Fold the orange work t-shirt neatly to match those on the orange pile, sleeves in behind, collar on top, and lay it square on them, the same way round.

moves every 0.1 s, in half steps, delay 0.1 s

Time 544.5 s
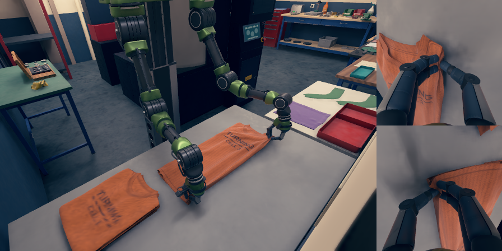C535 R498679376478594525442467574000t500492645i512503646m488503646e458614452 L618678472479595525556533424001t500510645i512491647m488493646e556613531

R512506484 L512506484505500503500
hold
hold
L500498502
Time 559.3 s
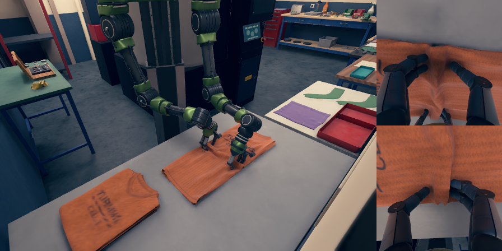C535 R527682461500600500423500436039t500473645i512529646m488529646e441622497 L557682424500600500423500436041t500529645i512470646m488471646e533624513

Rt500505500i500496500m500496500 L498506501t500496501i500504501m500504501
Rt500505500i500496500m500496500 Lt500496501i500504501m500504501
Rt500505500i500496500m500496500 Lt500495500i500504500m500504500
R496508501t500505500i500496500m500496500 Lt500494500i500505500m500505500
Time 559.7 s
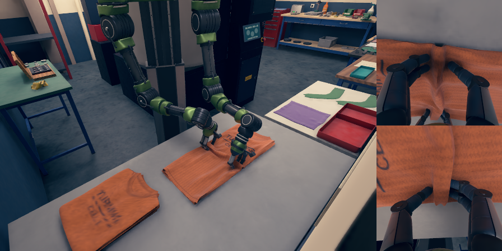C535 R527682461500600500423500436030t500479645i512526646m488525646e441622497 L557682424500600500423500436033t500525646i512474647m488474647e533624514

Rt500505500 Lt500494500i500505500m500505500
Rt500505500i500496501m500496501 L499506504t500495500i500505500m500505500
R495506503t500505500 Lt500495500i500505500m500505500
Rt500505500i500496500m500496500 Lt500495500i500505500m500505500
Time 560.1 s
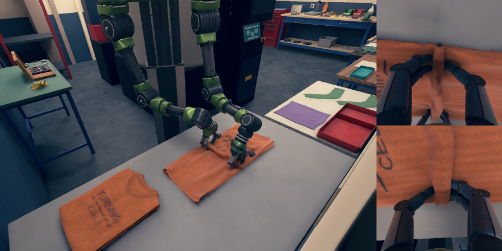C535 R527682461501600500423500436021t500484645i512522646m488522646e441622497 L557682424500600500423500436022t500519646i512479646m488480646e533624513

Rt500505500i500495500m500495500 Lt500495500i500505500m500504500
Rt500505500i500495500m500495500 Lt500495500i500505500m500504500
Rt500501500i500495500m500495500 Lt500495500i500505500m500504500
Ri500494500m500494500 Lt500494500i500505500m500505500
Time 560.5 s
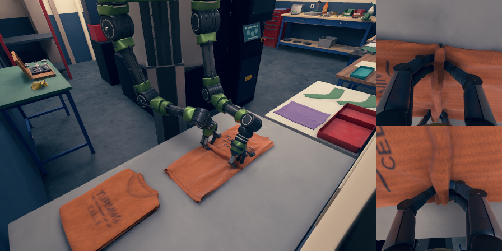C535 R526681461501600500423500436015t500487646i512519647m488519647e441622497 L557682424500600500423500436013t500514646i512484647m488484646e533624514

Ri500494500m500494500 Lt500499500i500505500m500505500
R498506501i500494499m500494499 L497506503i500506500m500505500
Ri500493499m500493499 Lt500500499i500506499m500506499
Ri500493499m500493499 Li500507499m500506499
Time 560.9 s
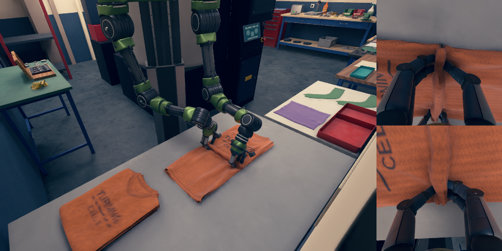C535 R526681461500600500423500436012t500486646i512516647m488516647e441622497 L557681424500600500423500436009t500513646i512487647m488487647e533624514

L498506501i500507499m500506499
Ri500494499m500494499 Lm500506500
Ri500494499m500494499 Li500501500m500506500
Rm500494499 Li500500499m500506499
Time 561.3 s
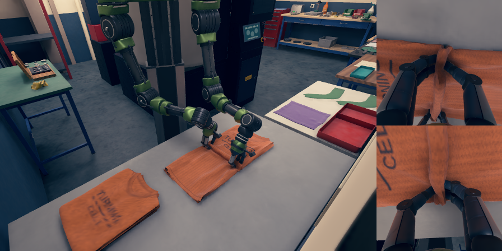C535 R526681461500600500423500436009t500486646i512511647m488512647e441622497 L557681424500600500423500436007t500514646i512491647m488490647e533624514

R497508503t500503499i500498499m500498499 Lt500491497i500508497m500507497
Rt500515493i500489495m500489495 Lt500480490i500517492m500516492
R497506503t500526486i500480490m500480490 Lt500470483i500525488m500523487
Rt500531481i500475487m500475487 L499504504t500470482i500525487m500524487
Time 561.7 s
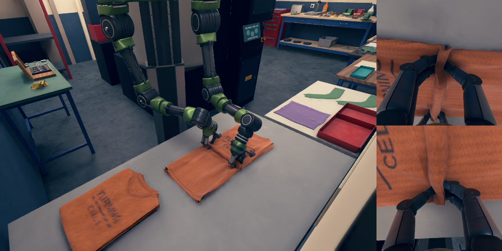C535 R526682461500600500423500436005t500488645i512509646m488510646e441622497 L557682424500600500423500436003t500513645i512492646m488493647e533624513

Rt500529482i500477488 L499504504
R497506503m500476488
hold
L498506501
R498506501t500529483
R498508501
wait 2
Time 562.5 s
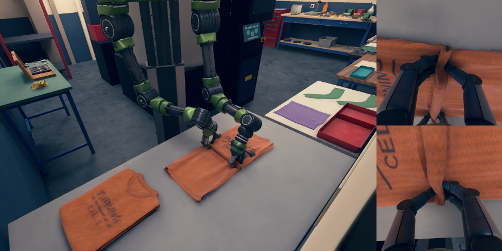C535 R526682461500600500423500436003t500489644i512508646m488510646e441622497 L557682424500600500423500436002t500512645i512493646m488493646e533624514

R497506503
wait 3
R498502501 L499500504
R498490501e500484500 L499490504e500484502
R498474501e500468500 L499474504e500468502
R497454503e500452500 L498452501e500452500
R497436503e500446500 L498434501e500446500
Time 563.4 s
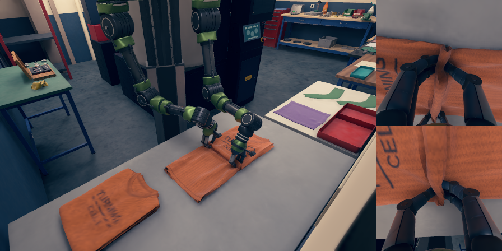C535 R526680461500600500423500436003t500489645i512508646m488509646e441620497 L557680424500600500423500436002t500512645i512493646m488493646e533622514

R497434503e500444500 L498432501e500444500
R498438501e502444499 L498438501e500444498
R498442501e502444499 L498444501e500444498
R500444500e502444499 L498444501e500444498
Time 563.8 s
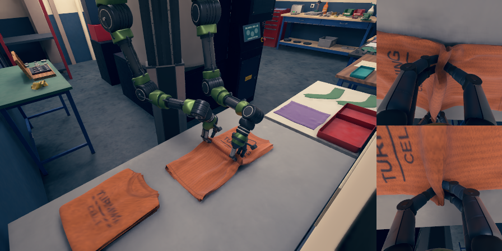C535 R526670461500600500423500436003t500489645i512508646m488509646e440612498 L557669425500600500423500436002t500512645i512493646m488493646e533614514

R498442501e502444499 L498442501e500444500
R498444501e502444499 L498442501e500444500
R498444501e500444500 L498444501e500444498
R498444501e502444499 L498444501e500444498
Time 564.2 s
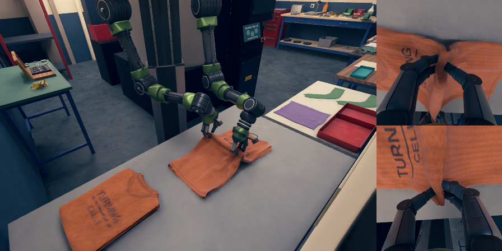C535 R526661461500600500423500436003t500489645i512508646m488509646e440603498 L557661424500600500423500436002t500512645i512493646m488493646e533605514

R498444501e502444499 L498444501e500444498
R498450501e502444499 L498450501e500444498
R498462501e502450499 L498462501e500450498
hold
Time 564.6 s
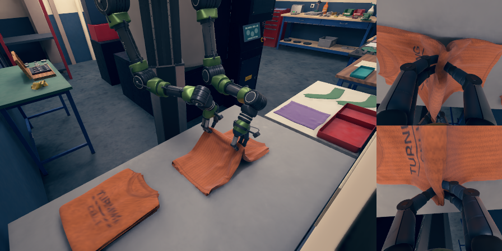C535 R526652461500600500423500436003t500489645i512508646m488509646e440594498 L557652424500600500423500436002t500512645i512493646m488493646e533596514

hold
hold
hold
hold
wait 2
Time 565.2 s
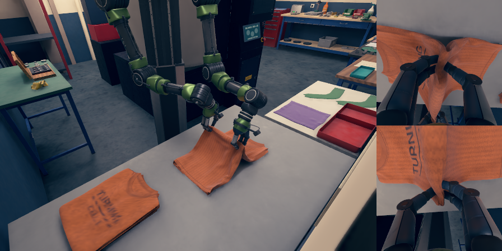C535 R526651461500600500423500436003t500489645i512508646m488509646e440590498 L557651424500600500423500436002t500512645i512493646m488493646e533592514

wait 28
R498488501 L500486502
R498476501 L500474500498498500500
R498460501 L500458500
R498448501500502500500 L498446501
